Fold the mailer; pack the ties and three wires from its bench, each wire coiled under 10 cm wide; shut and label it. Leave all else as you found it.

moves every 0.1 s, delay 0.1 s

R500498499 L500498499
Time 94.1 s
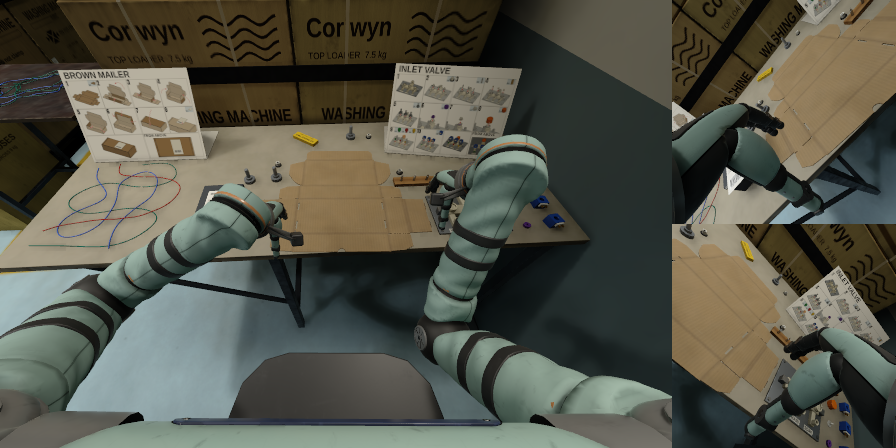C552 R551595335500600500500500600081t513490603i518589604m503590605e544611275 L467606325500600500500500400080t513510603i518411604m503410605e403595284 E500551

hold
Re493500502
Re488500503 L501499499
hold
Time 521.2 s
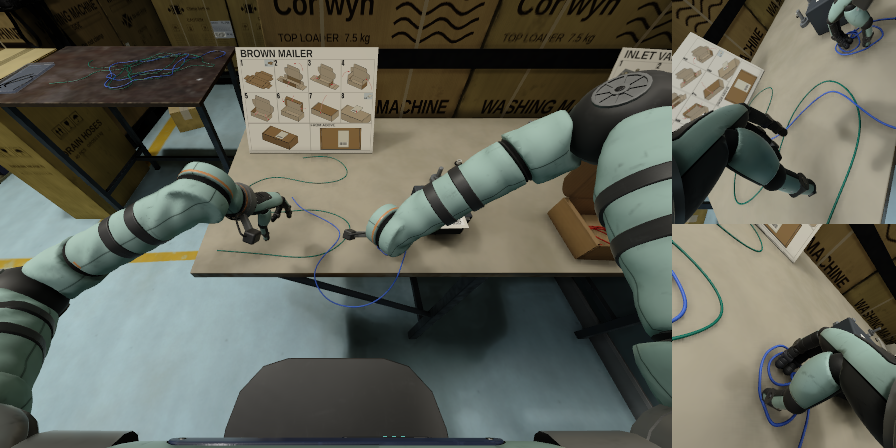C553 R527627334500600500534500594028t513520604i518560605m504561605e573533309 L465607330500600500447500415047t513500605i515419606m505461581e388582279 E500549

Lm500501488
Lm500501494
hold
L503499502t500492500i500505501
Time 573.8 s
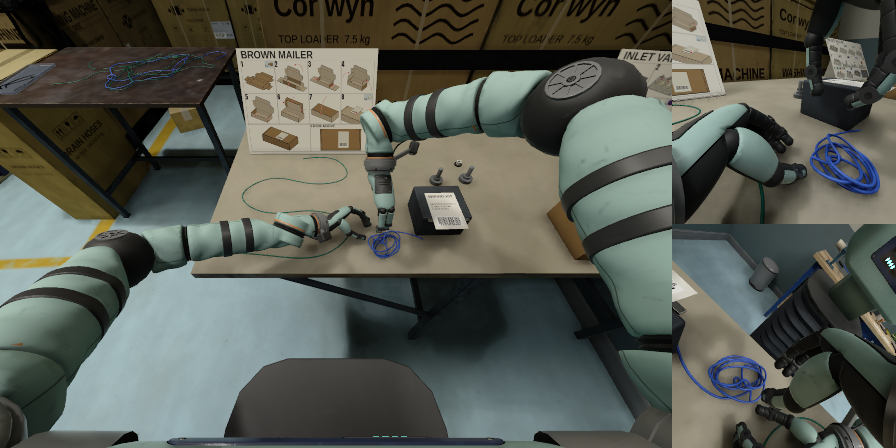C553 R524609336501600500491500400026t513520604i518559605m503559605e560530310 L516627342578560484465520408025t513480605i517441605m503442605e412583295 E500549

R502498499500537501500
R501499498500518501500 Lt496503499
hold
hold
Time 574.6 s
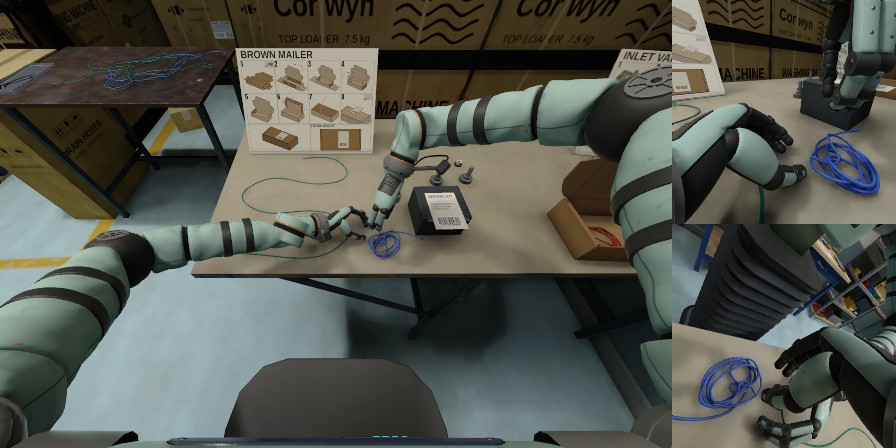C553 R524610336501600500432501427026t513520604i518559605m503559605e577531307 L517627341578560484465520408026t513480604i517441605m503442605e413583295 E500549

R505505496500553501500t500505499i500497499
R504505496501553501500t501513496i499492498m500495499e525483484 Lt496502501e502500500
R502504496501553501500t500501500i500499500m500499500
R501504496500552501500t501507498i500495499m500497499
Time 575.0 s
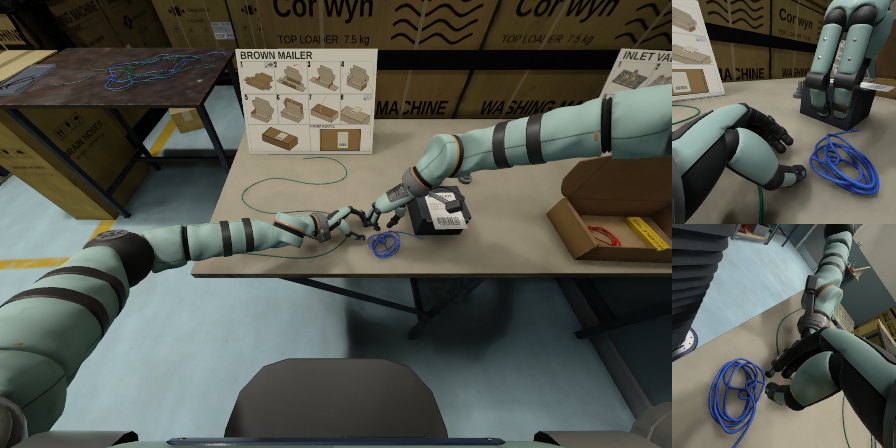C553 R526613335501600500400501497011t513530602i517552604m503555605e592527300 L516627342578560484465520408026t512480604i517441605m503442605e412583296 E500549

R501505496500552501500t499492503i500504502m500501501
R502504497501553501500i500503501e451461505
R504503499501553500500e455477506
R507505499501553499500e470494507
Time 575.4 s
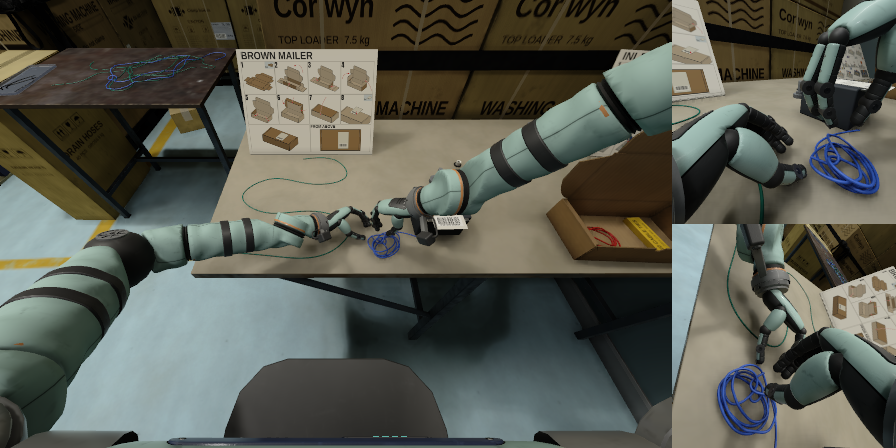C553 R526615334498600499428499569017t513525604i518555605m503555605e581511300 L516627342578560484465520408026t513480605i517441605m503442605e412583296 E500549

R507506497501553498500e486509509
R506505497501553498500e495521511
R505505497500553499500e497530513
R502503497500553499500e495534514 Lt496503500
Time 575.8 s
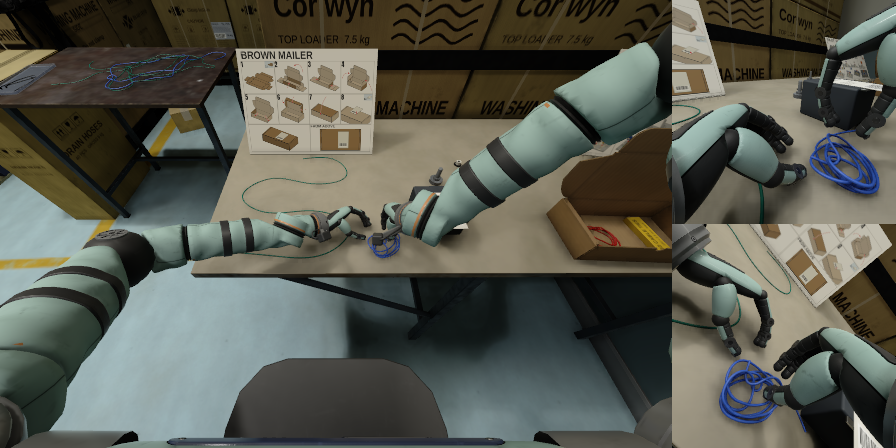C553 R529618334499600500500500600019t512523605i518555605m503556605e574513303 L516627342578560484465520408025t513480605i517441605m503442605e412583296 E500549

R500502497500549499500e483525512 Le504499498
R500509497500530499500
R499517498500510499500 Lt497502499
R500519499
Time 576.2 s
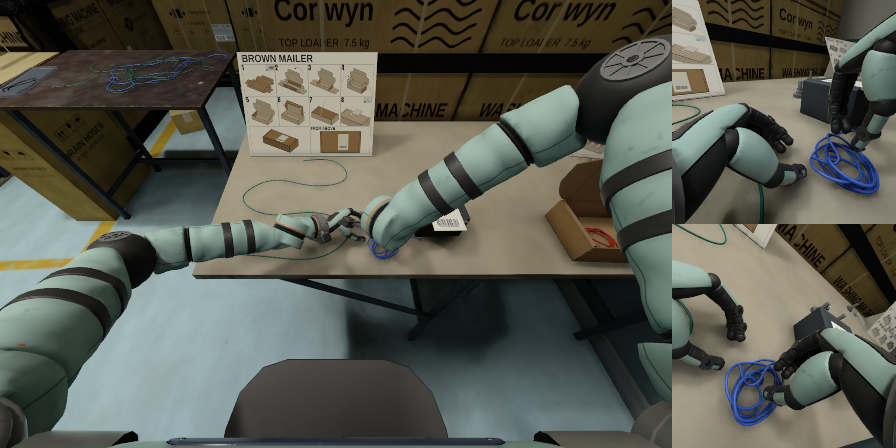C553 R529623333500600500554500584019t512523605i518555605m503556605e569525309 L516629342578560484465520408025t513480605i517441605m503442605e413584296 E500549

R501519499500496500500t500498500i500502500m500502500e502523504
R500512499500476500500t500492500i500508500m500507500e531526498
R500503498500455500500t500489500i500513500m500511500e556523489
R501501499500445501500t500488500i501514500 Lt497503501i500501500
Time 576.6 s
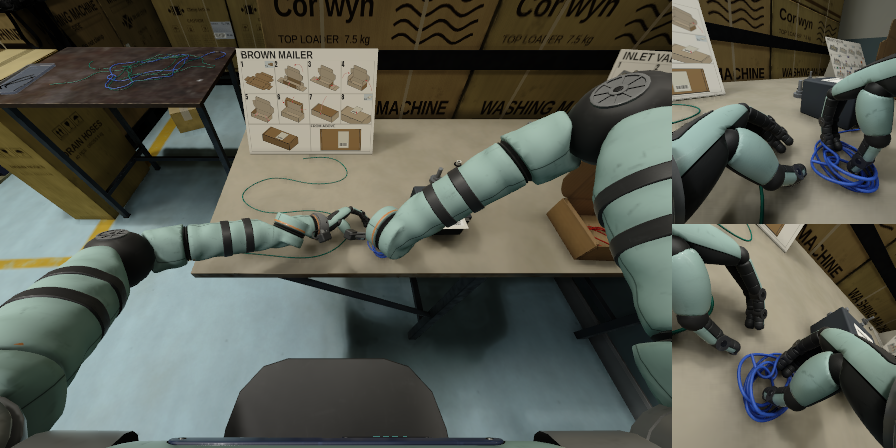C553 R529628333500600499532501595026t512521605i517558605m503559605e573533309 L516628342578560484465520408026t513480604i517441605m503442605e413583296 E500549

R501500498500442501500t500489499i501513500e543497482 Lt500497500i500504499m500502499
R500500498500441500500t500489499i501511500m500505500 Lt501492499i500506499m500503499
R499500499500445500500t499488499i501509500m500505500e515485490 Lt500500501i500499500m500499500
R500500498500466501500t499487500m500506500 Lm500498501
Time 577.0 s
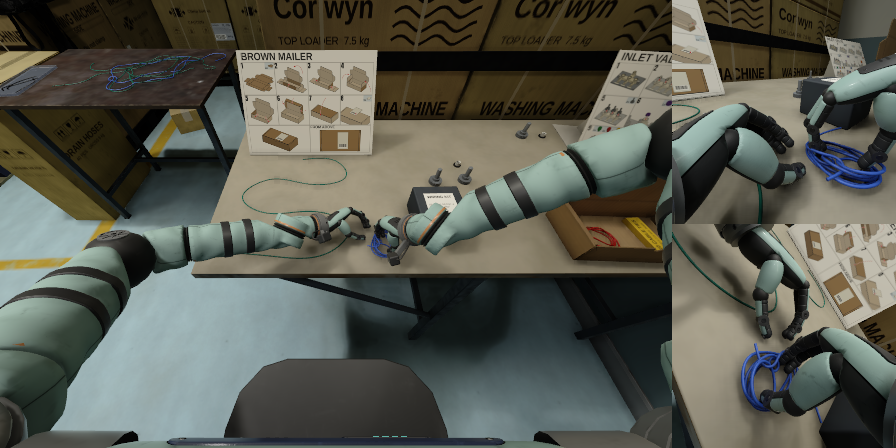C553 R529628333501600500450500586036t514517603i517567605m504564605e591533302 L516628342578560484465520408019t513477604i517445605m503443604e412583296 E500549

Rt499486501i502507501m500506501
Rt498486501 Lt499504500m500498501
R500500499500499500500t498485501m499506501
Rt498484500m499507501 Lt498504500
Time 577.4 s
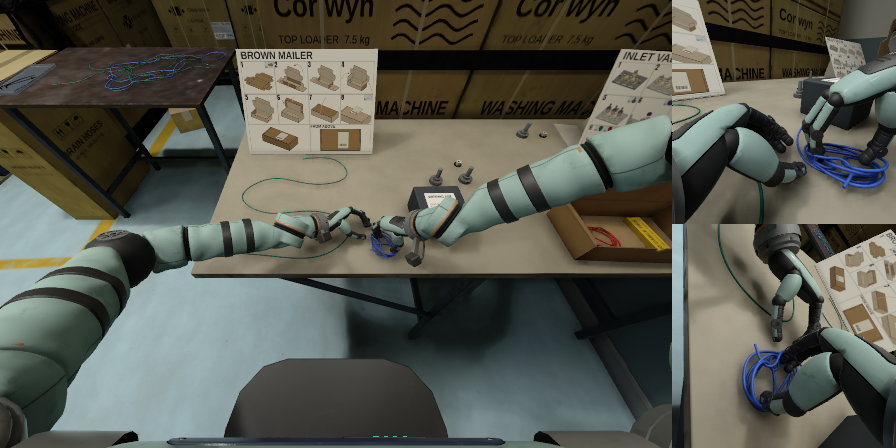C553 R529628333500600501434500575037t513516603i517568605m504565605e593530301 L516628342578560484465520408024t514478604i517442605m503441605e412583295 E500549

Rt499483500i502505500
Lt498504500
Rt499489501i501503500m499504501
R499500498499485500500t500500501i500497500m500500501
R499500498499461500500t500506500i500493500m500498500 Lt497503501m500501500
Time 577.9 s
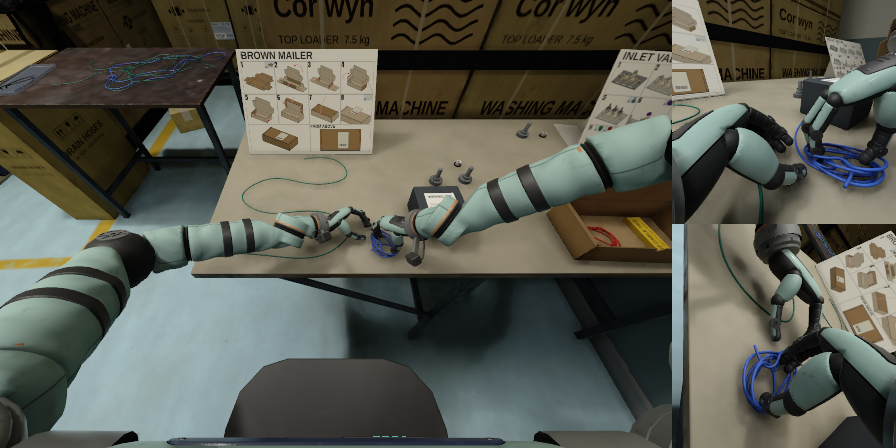C553 R529628333500600500431500573038t513515604i517567605m504564604e593530301 L516628342578560484465520408026t514480604i517442605m503441606e412583296 E500549

R500501498500447500500t500510499i500491499m500497500
R500501499500443500500t500507499i500493499m500496500
R500500499499442499500t499500500i501497500e474507513
R501500499499442499500t499494501i501501501
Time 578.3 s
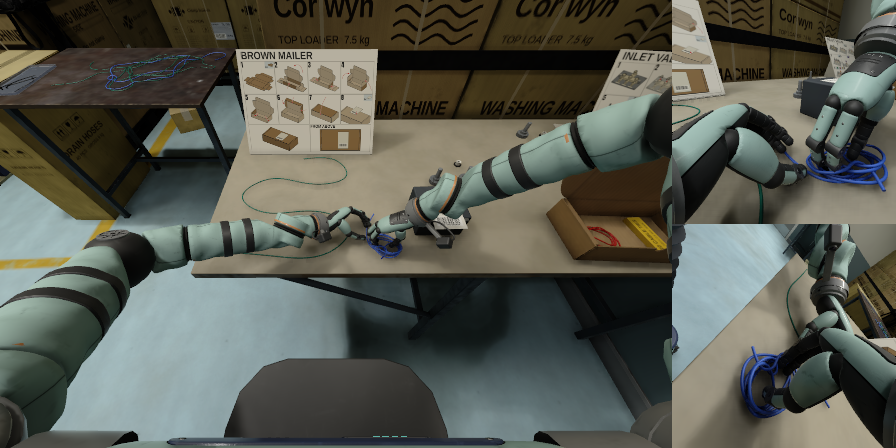C553 R528628333499600501400499504024t514523603i517560604m504560604e587527303 L516628342578560484465520408026t513480605i517442605m503442606e412583296 E500549

R501500498499442499500t499495501 Lt497503500
R501500498500442499500e467520513
R500500499500442499500e466522511
R500500499500443498500i501500500m500499500 Lt496503500
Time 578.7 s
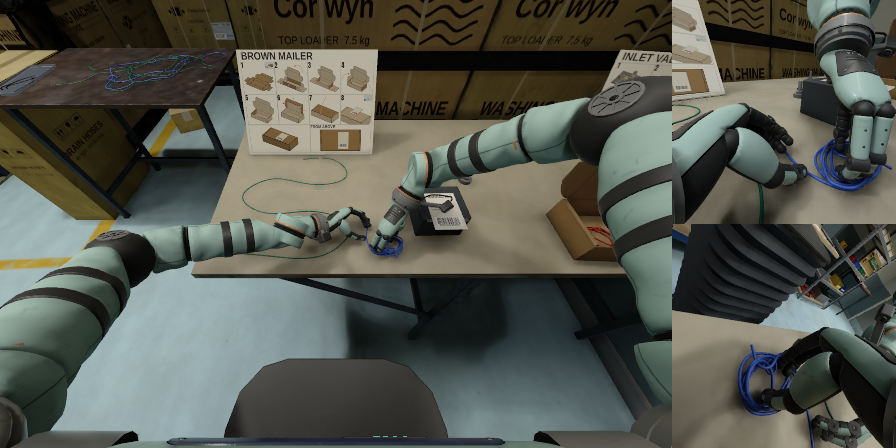C553 R529628332499600500433500426028t513519604i517560605m504559605e575533308 L516628342578560484465520408026t514480605i517442605m503442605e412583296 E500549

R500500499500443498500 L501500499
R500500499500442499500e460509504 L502500498
R500500499500442499500t499499500i500501500 L503500497
R500500499500442499500e468500500 L505500498t496503500
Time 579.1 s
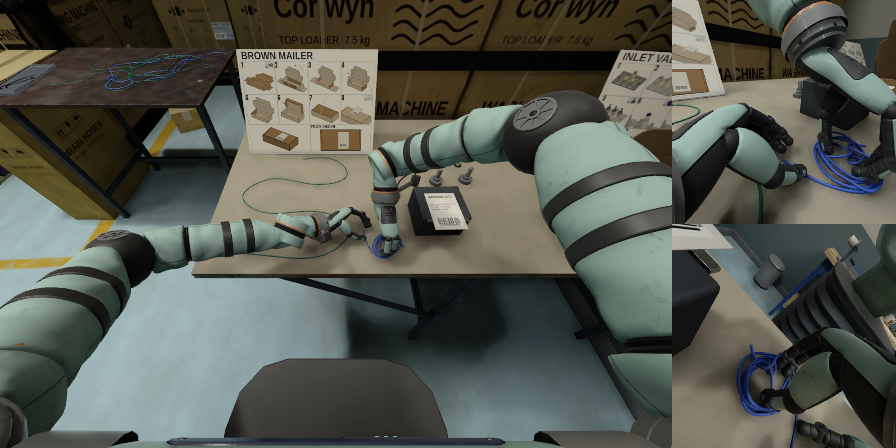C553 R529628332499600500513500401027t514519604i518559605m504558605e559538311 L517628342578560484465520408025t513480604i517442605m503442606e413583296 E500549

R500500500500442499500 L504500498
R500499500500442499500 Lt496502500
R501499499500442499500
R501499499500442499500
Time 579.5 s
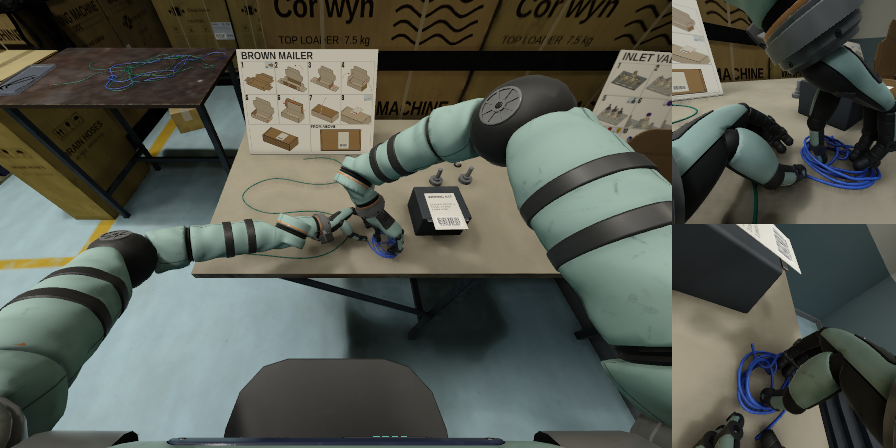C553 R529628332500600500584500446027t514519604i517559605m504558605e548534310 L518628341578560484465520408026t513480604i517442605m503442606e413584296 E500549

R501499499500442499500
R500499499500442500500
R500499499500443500500e502483496
R501499499500443499500e513488499
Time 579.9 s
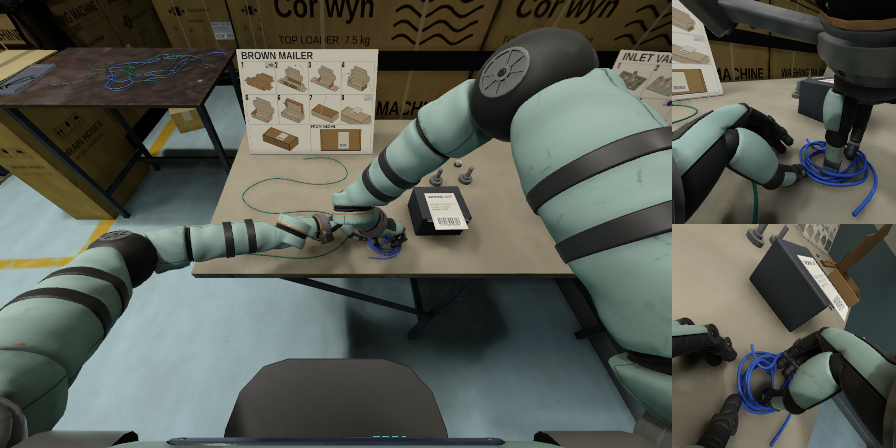C553 R529628332500600500596500530027t514519604i517560605m504558605e542524308 L518628341578560484465520408025t513480604i517442605m503442606e414584296 E500549

R501499499500443500500e520490500 Lt496503501
R501499498500443500500
R500499497500458500500
R500500498500481500500
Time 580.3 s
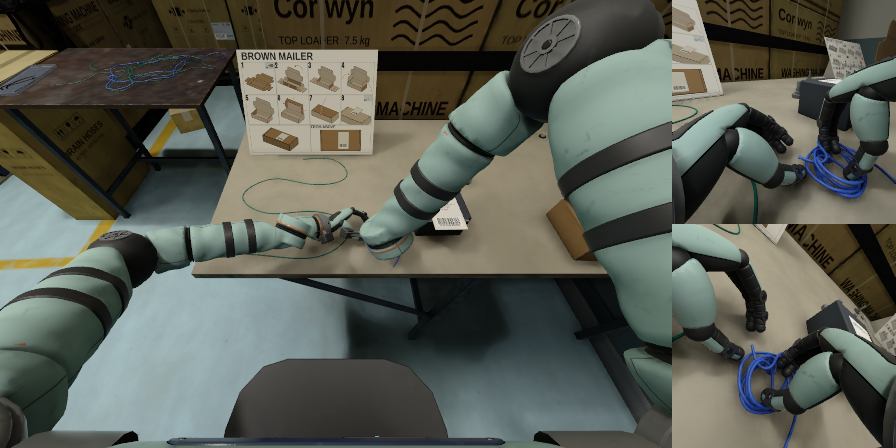C553 R529628332500600500542500591027t513519604i517560605m504558605e549518307 L517628341578560484465520408025t513480605i517442605m503442606e413584296 E500549

hold
hold
R502499500500522500500
R502498500500543500500t499501501i500499501m499501501 Lt496503500
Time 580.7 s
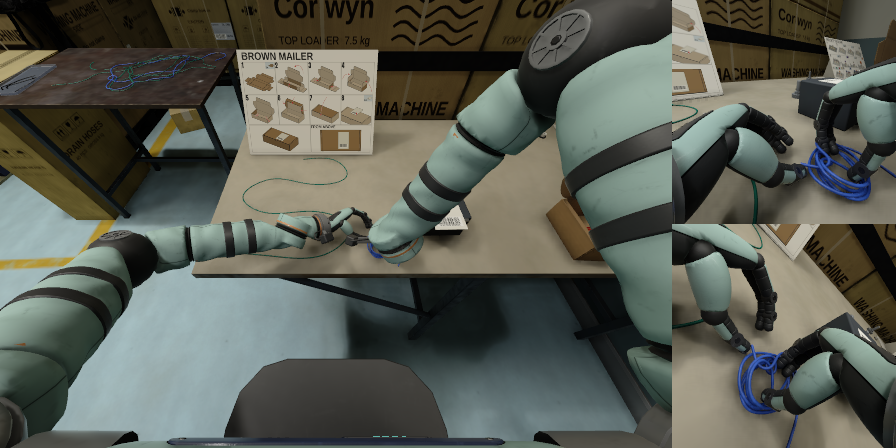C553 R529628332500600500538500593027t513519604i517560605m504558605e550517307 L518628341578560484465520408025t513480605i517442605m503442606e413584296 E500549

R501497500500549500500t500505499i500498500m500499500
R500494499501547500500t501513497i500493498m500496499
R500490499501540500500t501500500i500499500m500501500
R501486499500532500500t500496501i500501501
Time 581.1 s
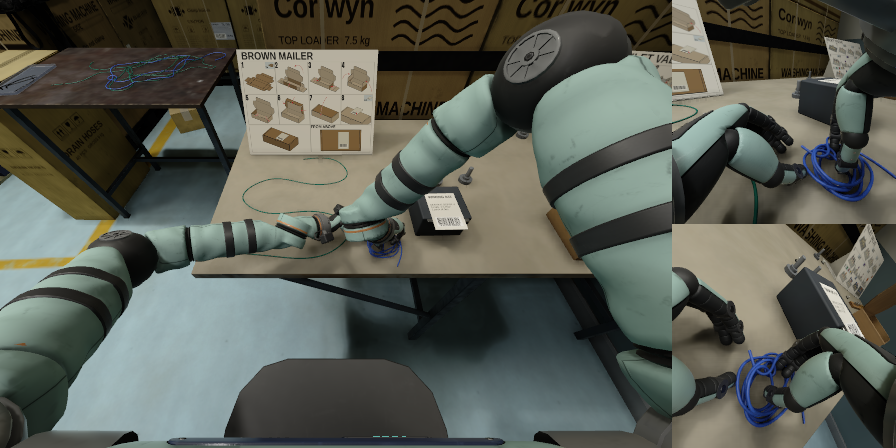C553 R529627332500600501588500547017t513526603i517556604m504556604e546521308 L518628341578560483465520408025t513480605i517442605m503442606e414583296 E500549

R501479499499524500500 Lt496503499
R500474499500521500500
R499477501500531500500t500499500
R497484504500542500500
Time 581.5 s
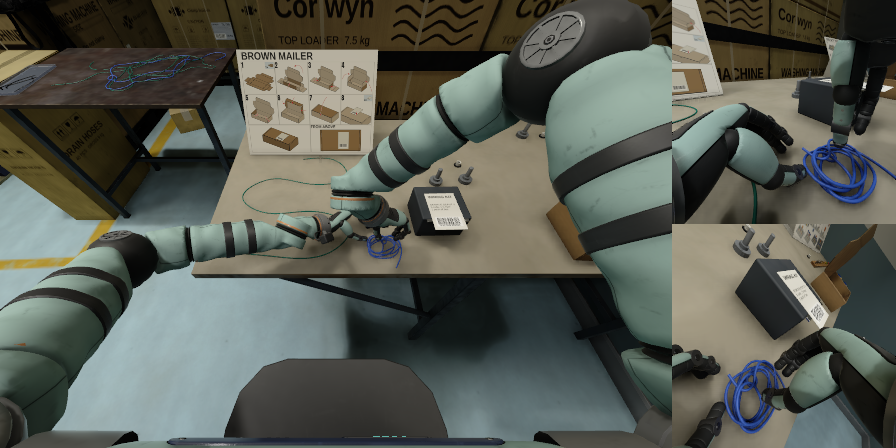C553 R528618332500600501600500509026t513520604i517558606m504559605e547519307 L518628341578560484465520408026t513480604i517442605m503442606e413584296 E500549

R495488505500547500500
R494489505500549500500
R495489504500549500500 Lt496503501
R496489504500548500500
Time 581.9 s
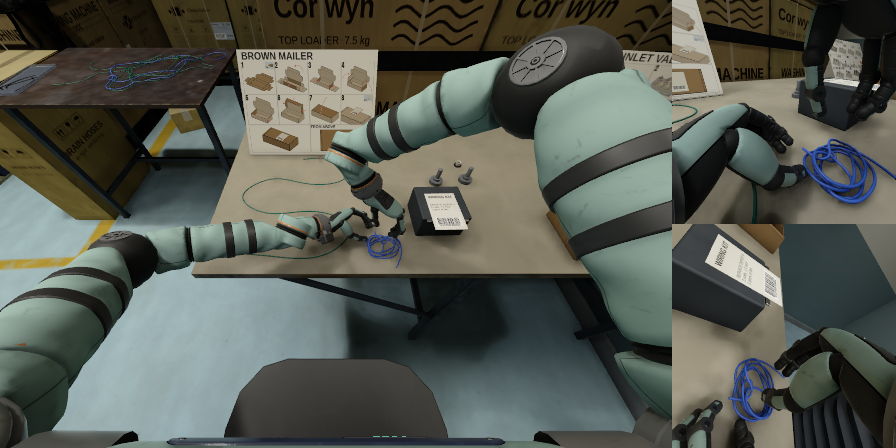C553 R526613334500600500580500440026t513520604i517558606m504559605e548524309 L518628341578560484465520408026t513480604i517442605m503442606e414584295 E500549

R497491503501548500500 Lt496502501
R497493502501548501500 L501500499
R499496500500548501500
R501498499500548501500
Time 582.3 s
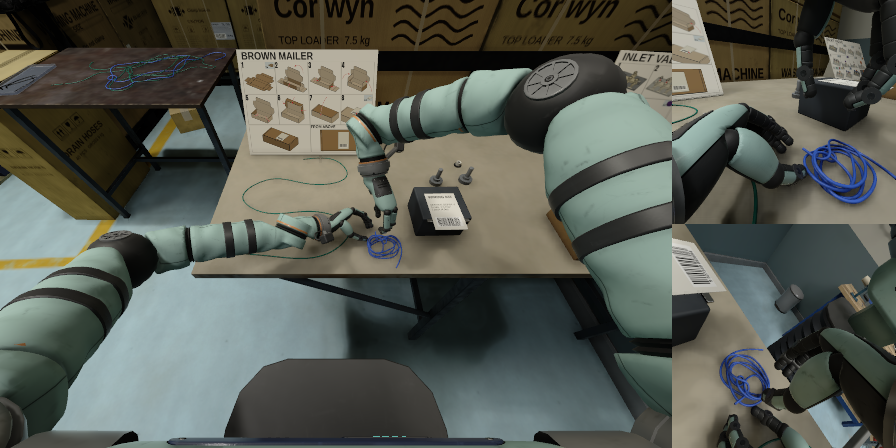C553 R524609336500600500519500402026t513520604i517558606m504559605e555529310 L518628341578560484465520408026t513480605i517442605m503442606e413584295 E500549

R502499499501548501500
R502499498501545500500
R501499498500528501500
R501499499500510501500
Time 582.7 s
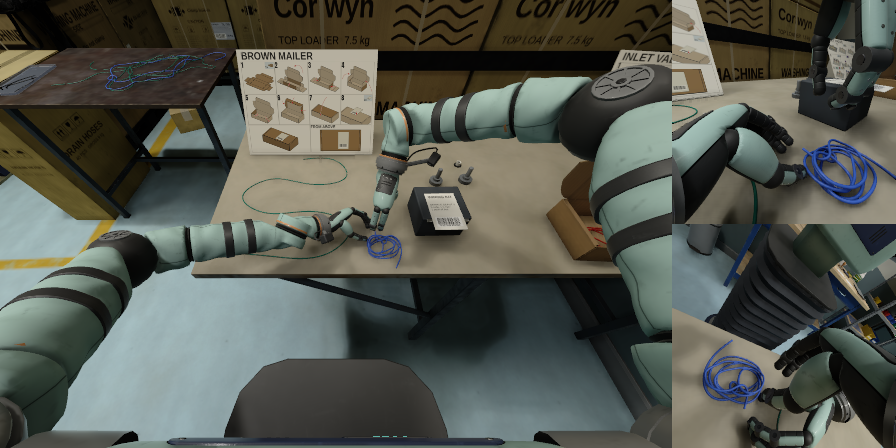C553 R524609336501600500453500412026t513520604i517558606m504559605e571531309 L517628341578560484465520408026t513480605i517442605m503442606e413584296 E500549

hold
hold
hold
Rt500497501i500505501m500497498 Lt496502500
Rt500488502i499515502m500486489
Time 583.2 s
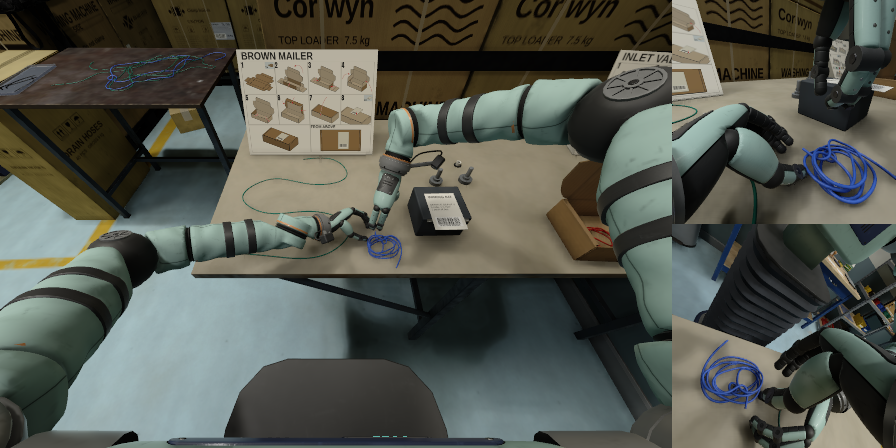C553 R524609336500600500450500413026t513520604i517558606m504559605e574531309 L518628341578560484465520408026t513480605i517442605m503442606e413584296 E500549

Rt500478501i497524500m501478473
Rt500476499i495523498m501483468
Rt500480497i496516496m501492473 Lt496502499
Rm501498483
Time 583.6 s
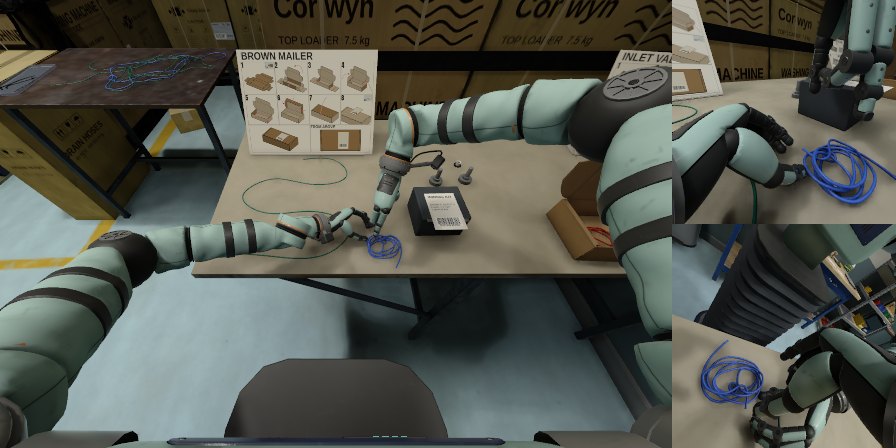C553 R524609336500600500450500413046t513501606i515581607m504538581e573531309 L517628341578560484465520408025t513480605i517442605m503442606e413584296 E500549

hold
Rm500500495
Ri500504499
hold
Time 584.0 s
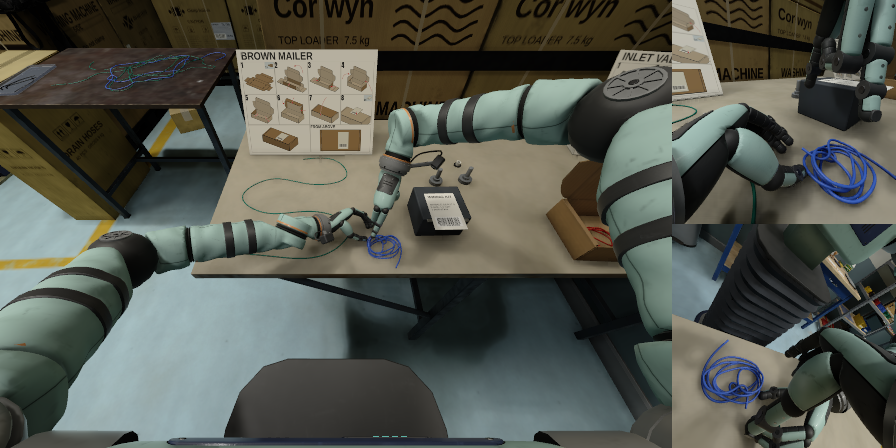C553 R524609336500600500450500413058t513490603i513585605m505536564e573531309 L518628341578560484465520408026t513480604i517442605m503442606e413584296 E500549

Lt497502501
R501499498500501500500t500507501i500497501
R506501491500506500500t500510498i500491499
R511502484500512500500t500514493i500489496
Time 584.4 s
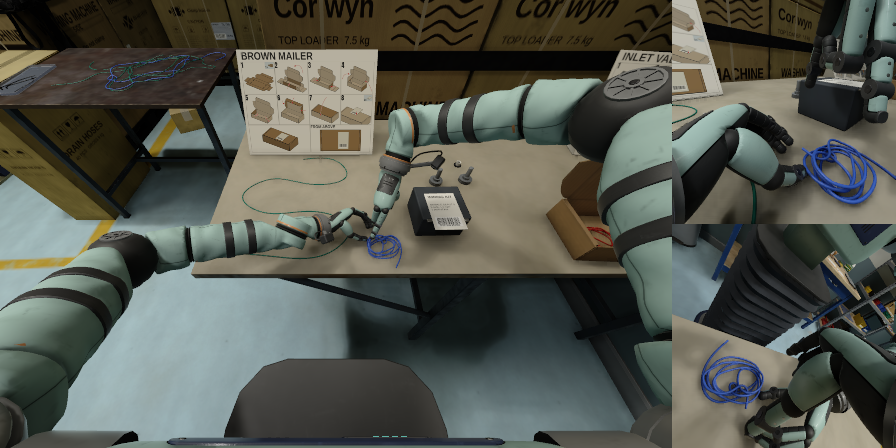C553 R524609336500600500450500414059t513491604i513588604m505537562e574531308 L518628341578560484465520408026t513480604i517442605m503442606e413584296 E500549

R513502481500515500500t500513487i500489490 Lt496502500
R513502481500515500500t500511488i500489487
R513502481500515501500t500511493i500490491
R513502482500515501500t501510497i501490495
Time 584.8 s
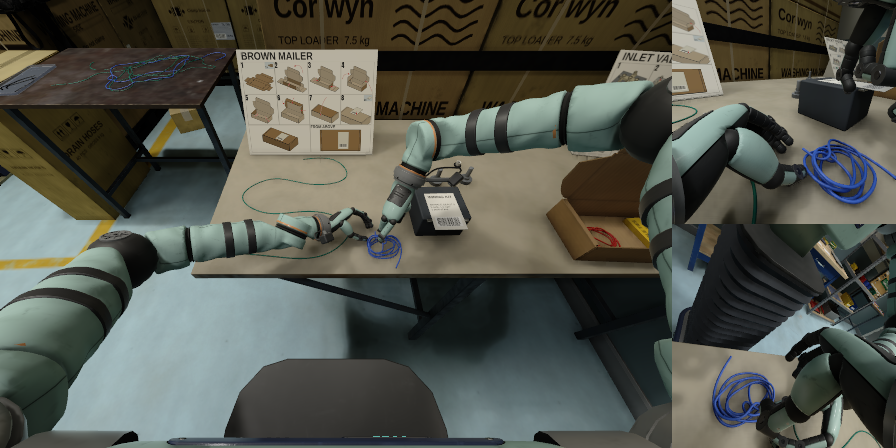C553 R529611329501600500433501426034t513508594i513572596m505537562e585529304 L517628341578560484465520408026t513480604i517442605m503442606e413584296 E500549

R513502482500514500500t501511499i501490499
R513503482500514500500t501510499i501489500 L500499499t498498500i500502500m500502500
R510502485499515500500t500501499i501497499m500500499 L497495498499499500500t500496499m500502499
R507500488499515500500t499495500i500499500m500499500 L496489497t501489498i500507499m500504499
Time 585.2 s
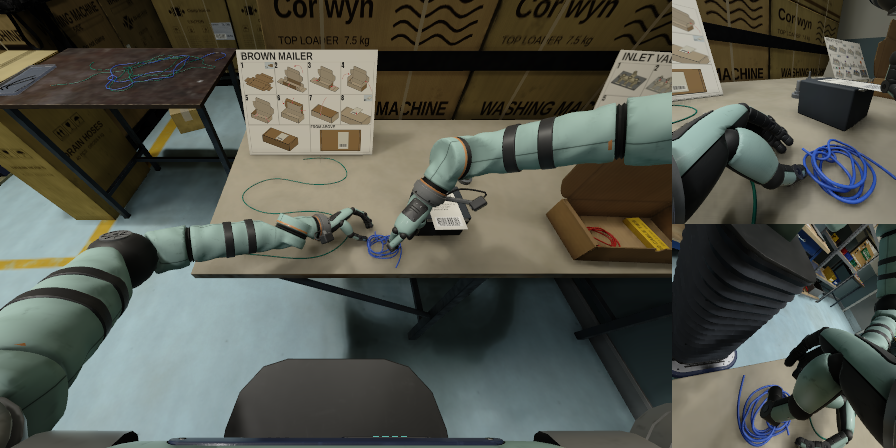C553 R535613321500600501418501442016t514520591i514559592m505537562e597527298 L517628341578560484465520408025t512480604i517442605m503442606e413584296 E500549

R504499493500515500500t500499500i500497500 L500484496t503480494i500512496m500507497
R501499497500515500500 L505484496502501500500t503480494i500513496m500507498
R499499499500514500500t501504500 L513487495503502500500t500504502i500499501m500501501
R499499499500514501500t501504500m500501500 L520492494502502499500t499505502i500497502m500499501
